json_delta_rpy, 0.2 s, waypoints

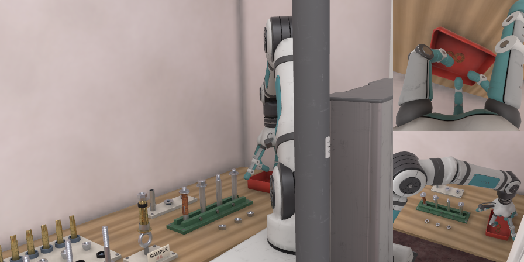R 410 -447 873, 0 0 -100, 85 -53 0, 39, tips 0 -28 133, 110 -36 132, 16 22 133, -16 22 133, -112 -36 130. Camera -417 850 1337, 65 -73 -20, -76 -65 -5

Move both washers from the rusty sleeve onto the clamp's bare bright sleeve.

{"arm": {"position": {"x": 0.1, "y": 3.1, "z": 21.0}, "grip": 0.24, "thumb": {"thumb_x": 0.0, "thumb_y": 1.1, "thumb_z": 0.0}, "index": {"index_x": 3.6, "index_y": -1.0, "index_z": -3.6}, "middle": {"middle_x": 0.0, "middle_y": -1.0, "middle_z": 0.0}, "ring": {"ring_x": 0.6, "ring_y": -0.7, "ring_z": 0.0}, "little": {"little_x": -0.1, "little_y": 0.1, "little_z": 0.0}}}
